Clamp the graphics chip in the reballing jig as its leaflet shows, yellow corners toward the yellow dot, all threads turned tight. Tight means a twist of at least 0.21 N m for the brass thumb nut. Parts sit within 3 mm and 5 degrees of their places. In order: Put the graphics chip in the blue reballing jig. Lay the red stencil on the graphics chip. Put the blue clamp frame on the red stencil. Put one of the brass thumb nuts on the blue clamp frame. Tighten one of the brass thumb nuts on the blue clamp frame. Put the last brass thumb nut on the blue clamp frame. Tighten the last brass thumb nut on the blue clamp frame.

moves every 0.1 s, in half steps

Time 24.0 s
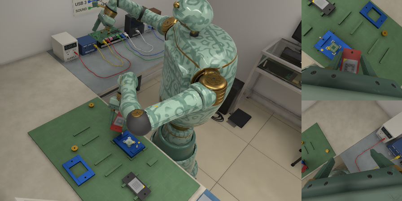C543 R450662542454586480461500592110e510652605 L490713427489588453403500522055e510651384

L544508467500420498500e502470488
L544508469500420498500e509482481
L544510471498422498500e512486476
L541510473498424498500e517488473
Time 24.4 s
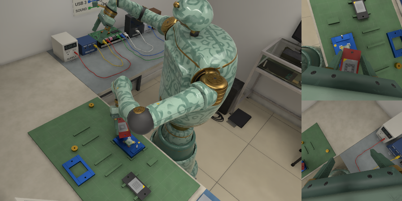C543 R450662542454586480461500592110e510652605 L499715420518588456407500464055e512646380

L536508478500430500500e520492469
L529506485500448500500e519496471
L520504489500466498500
L509502494500482498500
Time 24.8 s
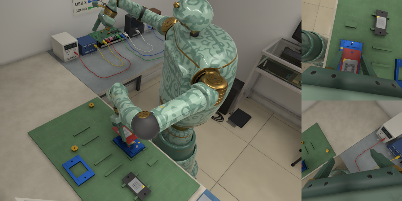C543 R450662542454586480461500592110e510652605 L505717416534588466429501430055e515645374

L502500498500494500500
hold
hold
L502500500
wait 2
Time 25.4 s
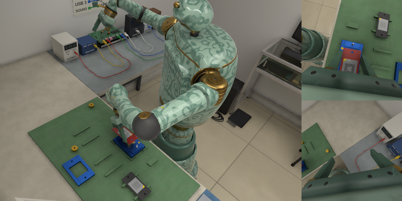C543 R450662542454586480461500592110e510652605 L506717416535588467431501428055e516645374

hold
L507502497501500504500
L511506494505500507500
L511508494505500507500
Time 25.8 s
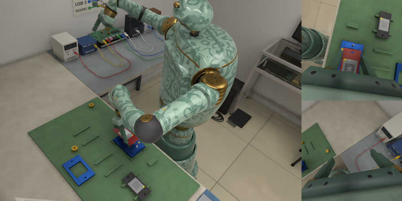C543 R450662542454586480461500592110e510652605 L507718415532589469431500428055e517646372

L509510495503500505500
L504510499
L502508500
hold
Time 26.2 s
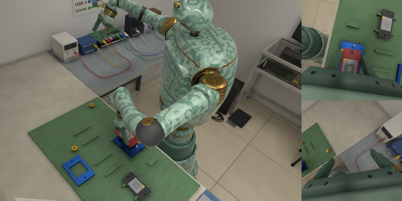C543 R450662542454586480461500592110e510652605 L508720415531590470431499428055e519647370

hold
hold
L500508500
L500516500
